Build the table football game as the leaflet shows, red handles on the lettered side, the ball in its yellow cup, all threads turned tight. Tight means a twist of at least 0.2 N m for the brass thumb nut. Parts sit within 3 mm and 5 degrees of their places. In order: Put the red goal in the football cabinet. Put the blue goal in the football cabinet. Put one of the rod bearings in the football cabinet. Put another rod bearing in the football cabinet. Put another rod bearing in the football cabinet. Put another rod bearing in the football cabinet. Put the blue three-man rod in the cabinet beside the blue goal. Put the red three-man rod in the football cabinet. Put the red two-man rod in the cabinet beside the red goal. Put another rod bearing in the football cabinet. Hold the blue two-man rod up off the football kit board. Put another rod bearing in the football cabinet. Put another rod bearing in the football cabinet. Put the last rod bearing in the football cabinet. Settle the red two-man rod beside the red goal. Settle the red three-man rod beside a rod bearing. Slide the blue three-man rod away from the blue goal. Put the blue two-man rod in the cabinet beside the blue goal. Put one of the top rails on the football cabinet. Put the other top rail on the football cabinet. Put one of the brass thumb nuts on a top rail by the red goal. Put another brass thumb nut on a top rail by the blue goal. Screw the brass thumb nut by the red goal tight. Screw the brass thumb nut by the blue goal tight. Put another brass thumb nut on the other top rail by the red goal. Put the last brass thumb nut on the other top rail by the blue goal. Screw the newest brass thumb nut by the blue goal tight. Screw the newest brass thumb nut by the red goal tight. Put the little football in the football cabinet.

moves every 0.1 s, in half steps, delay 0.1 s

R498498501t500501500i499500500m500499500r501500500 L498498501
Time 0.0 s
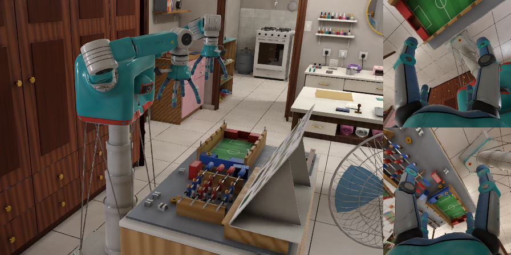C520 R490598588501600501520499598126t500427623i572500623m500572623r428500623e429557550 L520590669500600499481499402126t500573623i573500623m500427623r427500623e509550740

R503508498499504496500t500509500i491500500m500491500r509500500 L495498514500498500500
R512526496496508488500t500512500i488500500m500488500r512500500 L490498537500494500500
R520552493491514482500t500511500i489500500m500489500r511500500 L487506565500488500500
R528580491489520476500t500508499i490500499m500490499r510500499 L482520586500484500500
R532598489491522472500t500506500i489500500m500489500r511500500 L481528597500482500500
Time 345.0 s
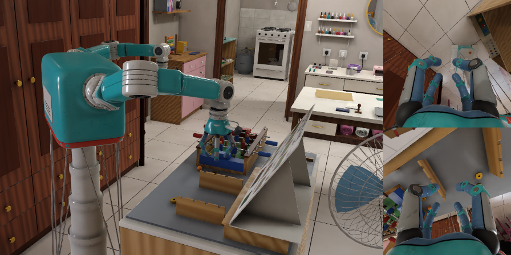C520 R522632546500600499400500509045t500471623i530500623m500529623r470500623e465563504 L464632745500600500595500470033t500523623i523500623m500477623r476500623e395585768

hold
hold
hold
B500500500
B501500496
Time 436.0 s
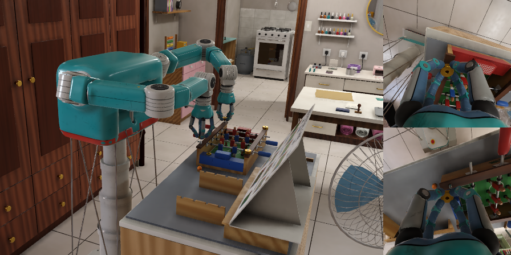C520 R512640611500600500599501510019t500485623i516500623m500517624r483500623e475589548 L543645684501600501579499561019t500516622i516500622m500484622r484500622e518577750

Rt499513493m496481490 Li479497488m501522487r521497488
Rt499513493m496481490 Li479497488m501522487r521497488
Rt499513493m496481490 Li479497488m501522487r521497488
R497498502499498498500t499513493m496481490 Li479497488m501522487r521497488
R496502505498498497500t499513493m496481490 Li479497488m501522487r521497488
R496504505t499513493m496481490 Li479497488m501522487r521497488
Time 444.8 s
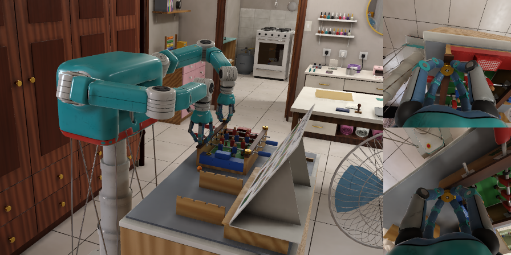C520 R512645613501600499599499485021t500483624i518500624m500518624r483500624e476591550 L543646684501600501587499549021t500517624i518500624m500483624r482500624e518577750

Rt500509494i482500491m500483491r516500491 Lt500489494i483500491m500518490r518500490
Rt500510494i482500491m500482491r517500491 Lt500488493i481500489m500520489r520500489
R498498501500524500500i483500492 L497498500500524500500t500490495i485500492m500517492r517500492
R498496501500568500500m500484492 L497498500500568500500i485500492
R497496500502600499500e500510500 L497498500500600500500
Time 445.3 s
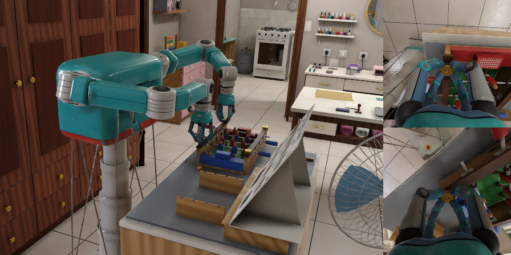C520 R512646613501600498596499472019t500484622i516500622m500517623r484500623e476591550 L543646684501600501593499537019t500516623i516500623m500484623r483500623e518578750

R497498500502610499500 L498498501501610502500
R497498500502610499500 L498498501500610503500
R497498500502610499500t500511494i481500490m500482490r518500490 L498498501500610503500m500517491
R497498500500612500500t500513494i479500489m500480489r520500489 L497498502500612500500e498496501
R497496500500612500500t500514493i477500487m500478487r522500488 L496498501500612500500
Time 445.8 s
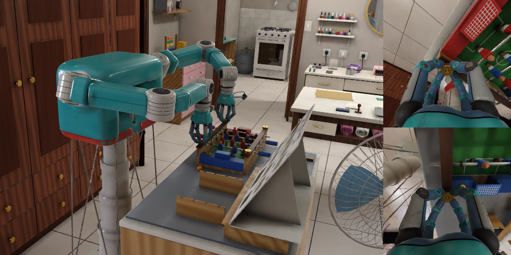C520 R512646613501600499527499404019t500484622i516500623m500517623r484500623e476593550 L543646683500600501580500440019t500516623i516500623m500484623r483500623e518578750

R497496500500610497500 L497498502500612500500i484500491r517500491
R497498500500610497500t500514492e499512498 L498498501501612502500t500488493i481500489m500519489r519500489
R497498500502612499500 L498498501501612502500t500486492i479500488m500521488r522500488
R497496500502612499500 L498496501500612503500i479500487m500522487r522500487e500496500
R497498500502610499500 L497496502498612501500t500488494i482500490m500519490r519500490
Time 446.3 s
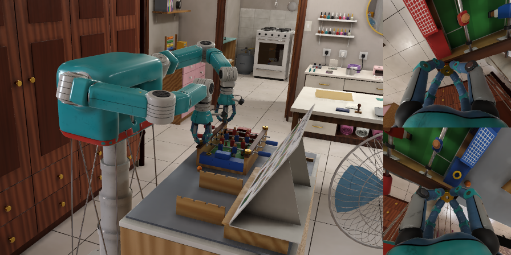C520 R512646613501600499431500428018t500484622i516500623m500516623r484500623e476595550 L543646683500600501489501401018t500515622i516500623m500484623r483500623e518579750

R496498501502610499500 L497498502500610500500t500487493i480500488m500521488r521500488
R496498501500610500500e498514501 L498496501500610500500t500486492i479500487m500522487r522500487
R496498501500610500500 L498496501501612502500
R496498501502610499500 L498496501501612502500t500488494i482500490m500519490r519500490
R496498501502612499500 L498496501500612500500t500490494i484500491m500517491r517500491
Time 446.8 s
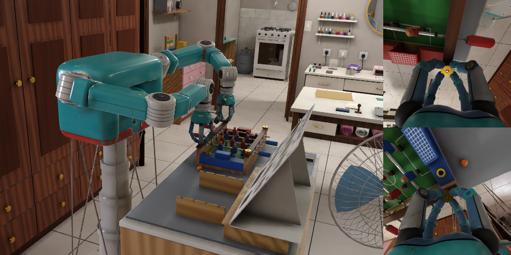C520 R512646613501600498405502531018t500484622i516500623m500516623r484500623e475598550 L543646683500600501405501468019t500516622i516500623m500484623r483500623e518579750

R497498502502612499500 L498496501498612501500t500491495i485500492m500516492r516500492e498494501
R497498502500610500500e498518504 L498498501500612500500
R497498502502610499500 L498498501501610502500
R497498502502612499500t500512494i481500490m501482491r519500490 L498496501501610502500
R498498501502586499500t500506497i490500495m500490496r510500495 L498496501501588502500t500495498i492500497m500508497r508500497
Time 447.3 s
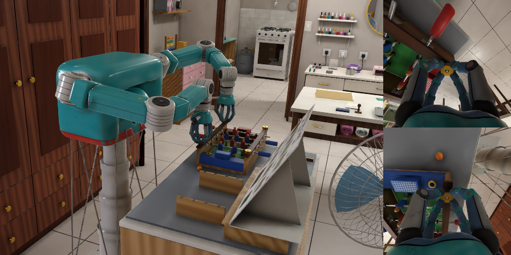C520 R512646613501600498468502595018t500484622i515500623m500516623r484500623e475601551 L543646683500600501417500556019t500516622i516500623m500484623r483500623e518578750

R498498501500544500500t500501500i499500500m500499500r501500500 L498496501500546500500t500501500i499500500m500501500r501500500
Rt500498500i501500500m500501500r499500500 Lt500502500i501500500m500499500r499500500
R498498501500502500500t500497500i502500500m500502500r498500500 L498498501t500503500i503500500m500498500r498500500
Rt500496499i503500499m500503499r497500499 Lt500503499i503500499m500497499r497500499
L498498501500500500500
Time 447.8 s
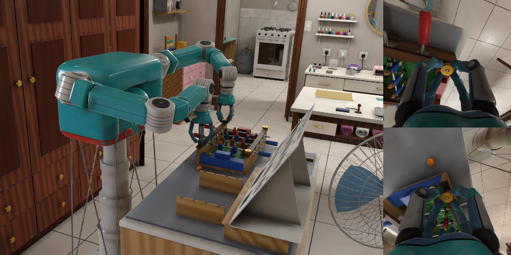C520 R512646613501600498497502600024t500481623i518500623m500519623r481500623e475602551 L543646684501600501438500578025t500519623i519500623m500481623r481500623e518579750

Rt500499500r498500500 Lt500501500
Rt500499500i503500500m500502500r498500500 Lt500501501i502500500m500497500r498500500
R497496500500476500500t500499501i503500501 L498498501500476500500t500501501
R497496500498432501500 L498498501500432500500
R498498501498400501500m500501501 L498498501499400498500t500501500e500496497
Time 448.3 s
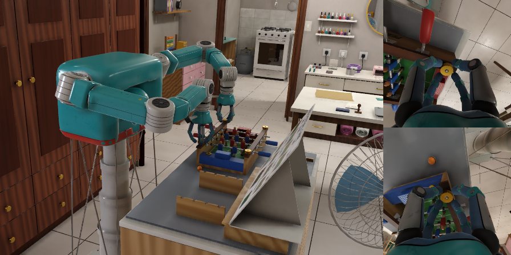C520 R511646613501600499484502599029t500478623i521500623m500521623r479500623e475602551 L543646684500600501428500569030t500521623i521500623m500478623r478500623e518579750

R500498500498390501500r499500500 L497496500499390498500
R500498500500390500500 L499496498500390497500
R498498501500390500500 L498498501502388499500
R498496501498390501500e501496502 L498498501499388498500
R498496501498390501500 L498498501499388498500
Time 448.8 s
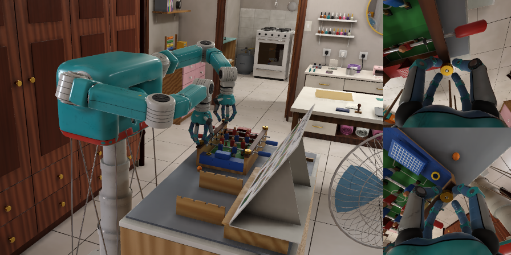C520 R512646613501600499408501538030t500478623i522500623m500522623r478500623e475598550 L543646684500600501403501475031t500522623i522500623m500478623r478500623e518578750

R498498501498390501500 L498496501499390498500
R499496498498388501500 L500496500499390498500e500494497
R499496498498390501500 L498498501500388500500
R498498501500390500500 L497498500500388500500
R498498501500388500500 L497498500500390497500
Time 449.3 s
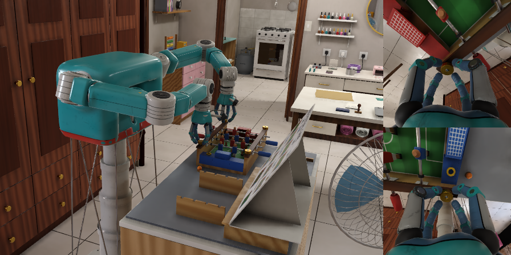C520 R512646613501600498419499441030t500478623i522500623m500522623r478500623e476596550 L543646684500600500472500404031t500522623i522500623m500478623r478500623e518578750

R498498501498390501500 L500498500500390497500
R498496501498390501500 L498498501499388498500
R498496501498388501500 L498498501500388500500
R498496501498388501500 L498496501502388499500e502492496
R500498500498390501500 L499496498500390497500
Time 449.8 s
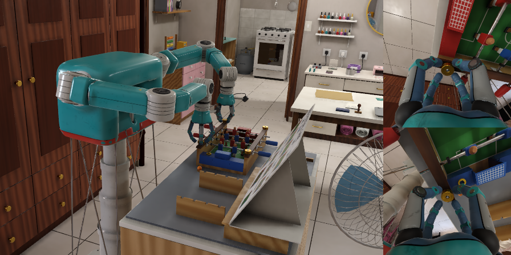C520 R511646613501600498509498400030t500478623i522500623m500522623r478500623e476593550 L543646684500600501568500427031t500522623i522500623m500478623r478500623e518578750

R500498500500390500500 L499496498499390498500
R498498501500390500500e500504500 L498498501499388498500
R498498501498390501500 L500498503502388499500
R497498500498390501500 L498498501500390500500
R499498498498414501500 L497498500499414498500
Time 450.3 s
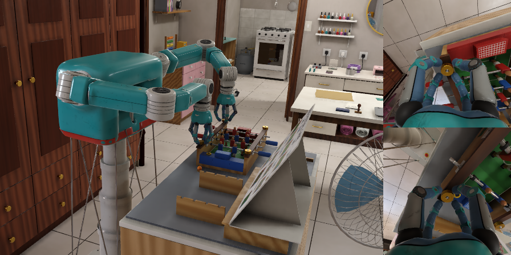C520 R512646613501600498590499456030t500478623i522500623m500522623r478500623e476592550 L543646684501600501598499520031t500522623i522500623m500478623r478500623e518577750

R500496500500456500500 L498498501500456500500
R498496501500488500500 L498496501500488500500
hold
Rt500505500i495500500m500494500r508500500 Lt500496500i493500500m500505500r505500500
Rr510500500 Li491500500
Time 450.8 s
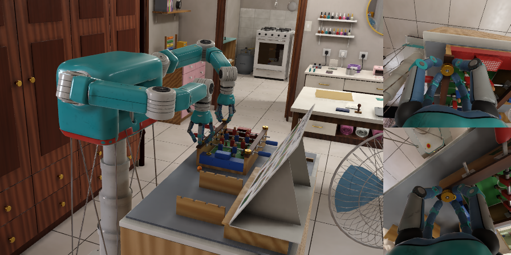C520 R512646613501600499599499484030t500478623i522500623m500522624r478500623e476591550 L543646684501600500588499548031t500522623i522500623m500478623r478500623e518577750

Rt500505500i495500500m500494500r505500500 Lt500496500i496500500
Rt500505500i495500500m500494500r501500500 Lt500496500i498500500m500505500
Rt500503499i495500498m500494498r506500498 Lt500496500i501500500m500505500r500500499
Rt500508496i487500494m500486493r515500493 Lt500499500i498500499m500502499r502500499
Rt500511494i483500491m500482489r519500490 Lt500494497i489500495m500510495r511500495
Lt500489494i480500490m500518490r520500491
Rm500483491r517500491 Lt500485491i477500486m500522486r523500487
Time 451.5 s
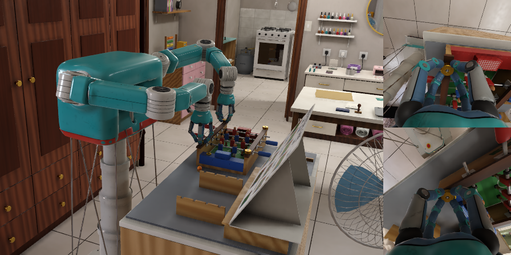C520 R512646613501600498599499484019t500484623i517500623m500517624r484500623e476591550 L543646684501600500588499548021t500517623i517500623m500483623r482500623e518577750

Li478500487m500522487
R498496501500524500500 L498498501500524500500
R498496501502568499500 L498498501500568500500m500521488
R498498501502600499500 L498496501500600500500
R498498501502610499500 L497496500501610502500
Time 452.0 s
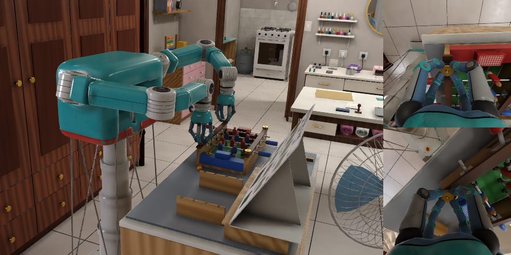C520 R512646613501600499592499462018t500484623i517500623m500517623r484500623e476591550 L543646684501600500596499527019t500516622i515500622m500484622r483500622e518578750

R498496501502610499500 L497498500501612502500
R498496501502610499500 L498498501501612502500
R498498501502610499500e500510500 L498496501498610501500
R498498501502612499500 L497496500498612501500e499494498
R497496500500612500500 L497496500500612500500
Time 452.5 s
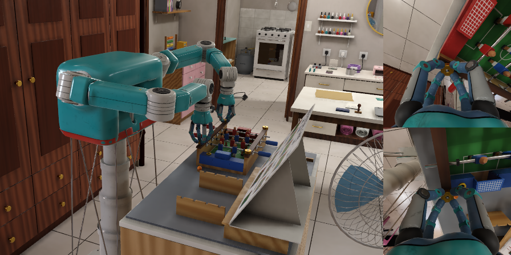C520 R512646613501600499516499401018t500484623i517500623m500517623r484500623e476593550 L543646684501600501573500432019t500516622i515500622m500484622r483500622e518579750

R497498500500612500500 L498498501501612502500
R497498500500610497500e500516503 L497496502501612502500
R497498500500610497500 L497496502500610500500
R497498500502610499500t500512493i482500490m500482490r519500490 L497498502498610501500
R497498500502610499500t500511494i483500491m500483491r518500491 L497498502501612502500
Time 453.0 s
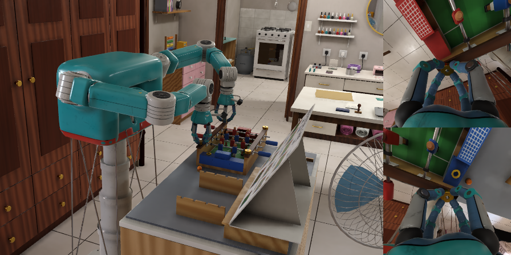C520 R512646613501600498424500435018t500484623i517500623m500516623r484500623e476596550 L543646683501600501478501402019t500516622i516500622m500484622r483500622e518578750

R497498500502612499500t500513493i481500489m500481489r520500489 L497496502501612502500
R497498500500612500500t500514492i479500488m500479488r522500488 L497496502501612502500
R497498500500610500500t500515491i479500487m500478487r523500486 L497498502501612502500e500496500
R497496500502610499500r523500487 L497498502501610502500
R496496501502612499500t500514492i479500488 L498496501501610502500
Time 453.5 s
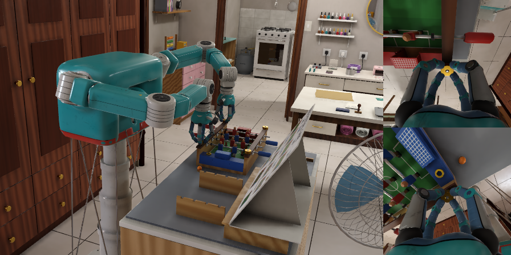C520 R512646613501600498405501532018t500484623i516500623m500516623r484500623e475598551 L543646683501600501405501469019t500516622i516500622m500484622r483500622e518578750

R496496501500612500500 L498496501501612502500
R496498501500610500500 L498496501498612501500
R496498501502610499500e498518504 L500496503498610501500
R496496501502586499500t500507497i489500495m500488495r512500495 L500496503500586500500t500493497i489500495m500511495r511500495
R496496501500544500500t500499500i499500500m500499500r501500500 L498496501502546499500t500501500i499500500m500501500r500500501
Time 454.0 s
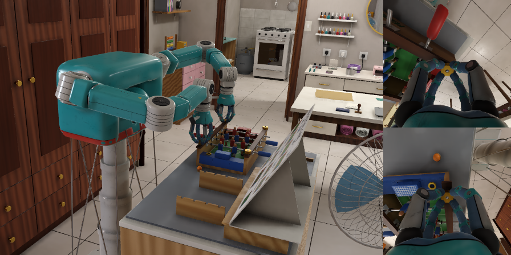C520 R512646613501600499487501599018t500484622i516500622m500516623r484500623e475602551 L543646683500600500430500571019t500516622i516500622m500484622r483500622e518579750

Rt500498500i501500500m500501500r499500500 Lt500502500i501500500m500499500r499500500
Rt500497500i503500500m500502500r498500500 Lt500503500i502500500m500498500r497500500
Rt500497499i504500499m500503499r497500499 L498498501i502500499m500497499r497500499
R498498501t500497500m500503499
Rt500499500i502500500r498500499 Li502500500
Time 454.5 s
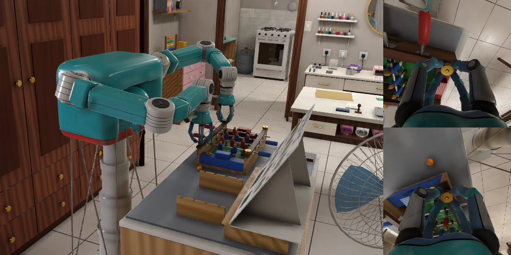C520 R512646613501600499498501600024t500481623i519500623m500519624r481500624e475602551 L543646683501600501439500579025t500519623i518500623m500481623r481500623e518579750

R498498501500476500500m500502500r498500500 L498498501500476500500i501500500
R498498501500432500500t500499500 L498498501500432500500t500501500i502500500m500499500
R500498500498402501500i501500500m500501500 L498498501499400498500t500502500m500498500e499492498
R500496500497392500500 L498498501499390498500m500498501r499500501
R498496501500390500500 L499496498499388498500i502500501
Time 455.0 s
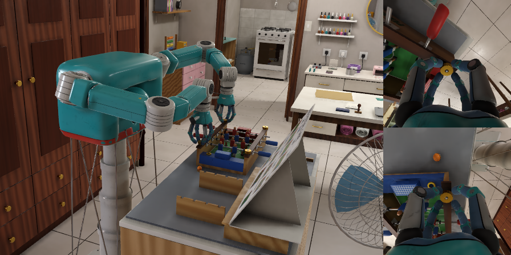C520 R512646613500600498457502590029t500479623i521500623m500521623r478500623e475600551 L543647684501600501411500546028t500520623i521500622m500479622r479500622e518578750

R498496501498388501500t500499501i501500501 L497496500500388500500
R500498500498388501500 L498498501500390500500
R498498501498390501500 L500498500500390497500t500501501
R497498500498390501500 L500498500500388497500
R498496501500388500500 L497496500499388498500
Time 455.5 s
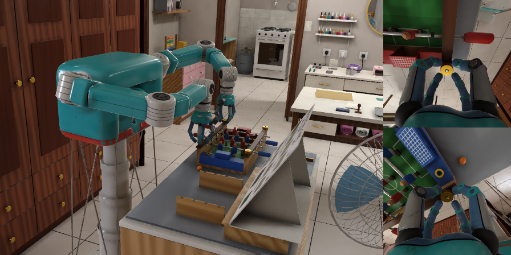C520 R511646613500600498400500499030t500478623i522500623m500522623r478500623e476596550 L543646683501600501421501439031t500522623i522500623m500478623r478500623e518578750

R498496501500390500500e500500500 L498496501499388498500
R498498501498390501500 L498498501500388500500
R498498501498388501500 L498498501500388500500
R500496500498388501500 L498498501500390497500
R497496500498390501500 L498498501500390497500e500494497
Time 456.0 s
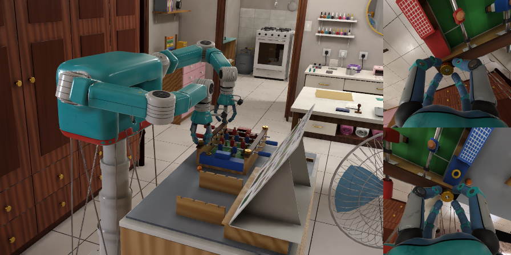C520 R512646613501600498441499420030t500478623i522500623m500522623r478500623e476595550 L543646684500600500502500400032t500522623i522500623m500478623r478500623e518578750

R498498501500390500500 L497498500499388498500
R500498500500390500500 L497496500499388498500
R500496500498390501500 L498496501500390500500
R498496501498390501500 L500498500502390499500
R498498501498388501500 L500498500502388499500
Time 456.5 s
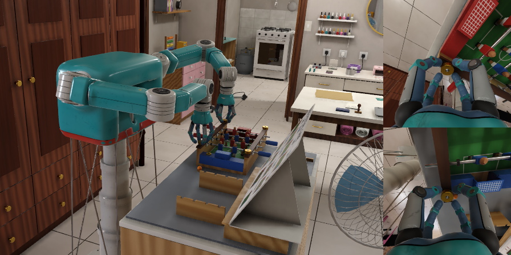C520 R512646613501600498538498407030t500478623i522500623m500522623r478500623e476592550 L543646684501600500586500450032t500522623i522500623m500478623r478500623e518578750

R499498498498390501500 L498498501499388498500
R499498498498390501500 L498498501499388498500
R498496501498414501500 L498498501500414500500e502496496
R498496501500458500500 L497496500500458500500
R498498501500488500500
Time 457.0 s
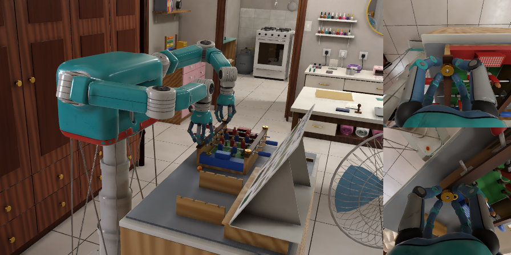C520 R512646613501600498598499478030t500478623i522500623m500522623r478500623e476591550 L543647684500600500590500543032t500522623i522500623m500478623r478500623e518578750

L498498501
Rt500506500i494500500m500496500r505500500 Lt500494500i494500500m500505500r506500500
hold
Rt500506500i494500500r505500500 Lt500494500m500505500r506500500
Rt500506500i494500500m500496501r506500500 Lt500494500i494500500m500505500r506500500
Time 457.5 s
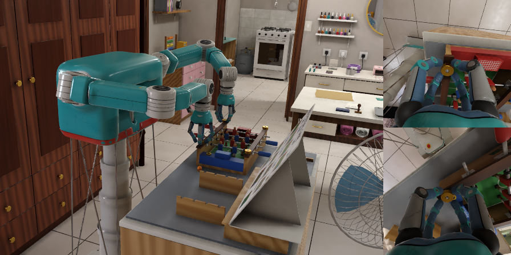C520 R512646613501600498599499483024t500482624i519500624m500520623r481500623e476590550 L543646684500600500588499547025t500518624i519500624m500480623r481500624e518578750

Rt500501499i499500499m500495500r501500499 Lt500498499i497500499m500501499r502500499
Rt500504498i494500497m500496498r505500498 Lt500493496i490500495m500510495r511500494
Rt500510495i486500493m500488494r514500493 Lt500487492i483500490m500517490r519500489
Rt500515492i479500489m500481489r521500489 Lt500488494i484500492m500516492r517500491
R498498501500524500500t500517490i476500486m500479487r524500486e498510497 L497496500500524500500r517500491
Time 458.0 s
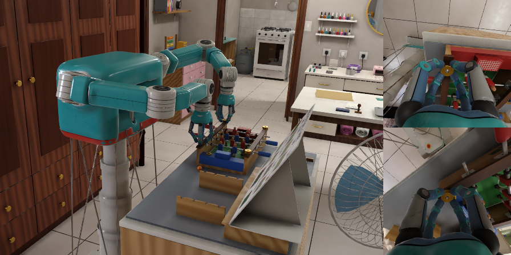C520 R512646613501600498599499483020t500484624i517500623m500517623r483500623e476591550 L543647684500600500588499547020t500516623i516500623m500483623r483500623e518578750

R500496500502568499500t500516491m500478487 L497496500500568500500i485500492
R500496500502600499500 L497496500500600500500t500488494i483500491m500516492r518500490
R500496500500610497500 L498496501501610502500t500486493i481500489m500518491r520500489
R499496498500612497500 L498496501501610502500t500484491i479500487m500520489r522500487
R499496498502612499500 L497496500498612501500i478500487m500521488r523500487
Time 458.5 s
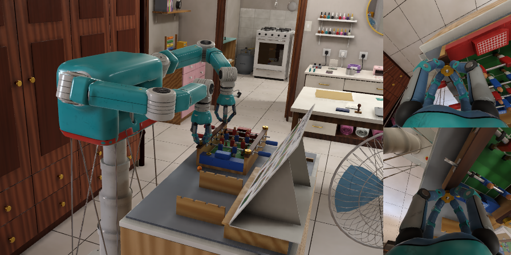C520 R512646613501600498569498428018t500486623i516500623m500517623r484500623e476592550 L543647684501600501599499486019t500516623i516500623m500484622r484500623e518578750

R499496498502610499500 L497496500498612501500t500486493i481500490m500518491r520500489e498496501
R499496498502610499500 L498496501501610502500t500489495i485500492m500515493r517500492
R498496497502612499500 L497496502501612502500t500487493i482500490m500517491r519500490
R496496498500612500500e499510498 L497496502500612500500t500488494i483500491m500516492r518500491
R496496498500610500500 L497496502500612500500
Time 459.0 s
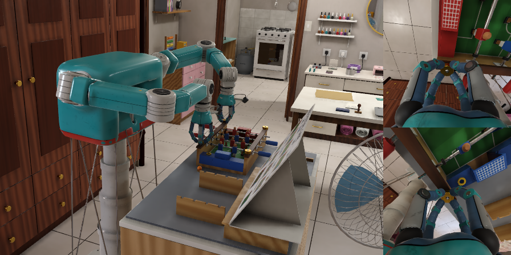C520 R512646613501600499474499403018t500486623i516500623m500517623r484500623e476593550 L543647683500600501538501408019t500516623i516500623m500484623r484500623e518578750

R496496498502610499500 L497496502501610502500t500486493i481500490m500518491r520500489e500494500
R496496498502610499500 L497496502501610502500t500484492i479500488m500520489r522500487
R494498499500610500500e498514501 L498496501500612500500t500484491i478500487m500521488r523500486
R494498499500612500500 L497496502500612500500
R494496499500612500500 L498496501501610502500
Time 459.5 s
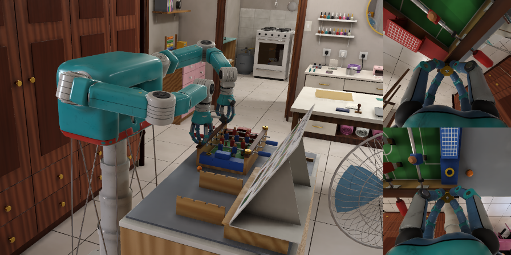C520 R512646613501600499402501482018t500486623i516500623m500517623r484500623e476597550 L543647683501600500432501426019t500516623i516500623m500484623r484500623e518578750

R494496502500610500500 L498496501501612502500
R494498502502610499500 L498496501498612501500
R494498502502610499500 L500496503500610500500t500486493i481500489m500518490r520500489
R494496502502610499500e499520506 L498496501500612500500t500489495i484500492m500515493r516500492
R495496504500610500500 L498496501501612502500t500488494i483500491m500516492r517500491
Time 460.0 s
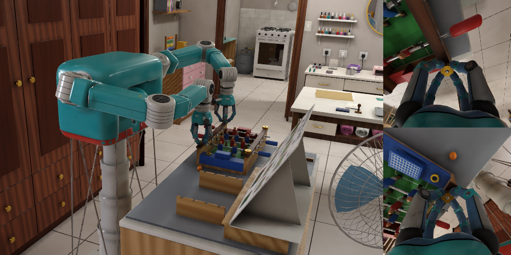C520 R512646612501600499427502568018t500486623i516500623m500517623r484500623e475599550 L543647683501600500400501510019t500516623i516500623m500484623r484500623e518579750

R495498504500610500500 L498496501501612502500t500486492i481500489m500518490r520500489e502492496
R495498504502586499500t500508496i488500494m500488494r512500494 L498496501500588500500t500493496i490500495m500510495r511500495
R497496502502544499500t500500501i499500500m500499500r501500500 L498496501500544500500t500500501i499500500m500501500r501500500
R497496502500514500500t500498500i501500500m500501500r499500500 Lt500502500i501500500m500499500r499500500
R497498502t500497500i503500500m500503500r498500500 L498496501500502500500t500503500i502500500m500497500r497500500
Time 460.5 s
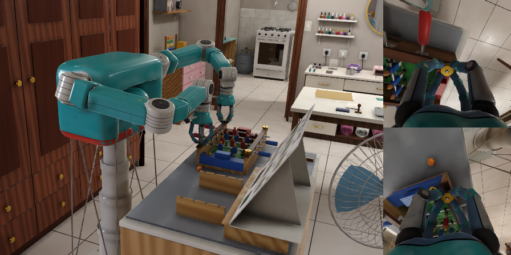C520 R512646612501600499498501600019t500485623i517500623m500518623r483500623e475602551 L543647683501600500439500579021t500517623i516500623m500483623r483500623e518578750

Rt500497499i503500500m500504500r497500500 Lt500503499i503500499m500497499r496500499
Rt500495499i505500499m500505499r496500499 Lt500504499i504500499m500496499
Rt500496500i504500500m500502500 Lt500503500m500498500r497500500
Rr498500500
R498498501500476500500i501500500 L498498501500474500500
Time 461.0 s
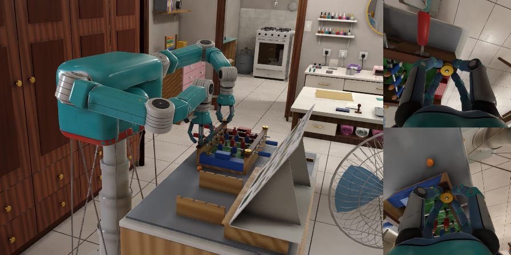C520 R512646613501600498499502600030t500479623i521500623m500522622r479500623e475602551 L543647684501600500439500580030t500522623i521500623m500479622r479500623e518578750

R498496501500432500500 L498498501500432500500m500499500
R500496500498400501500 L500498500499400498500i501500501
R500498500498390501500 L499496498500390497500
R498498501498390501500 L498496501502390499500
R497496500498390501500 L498498501499390498500
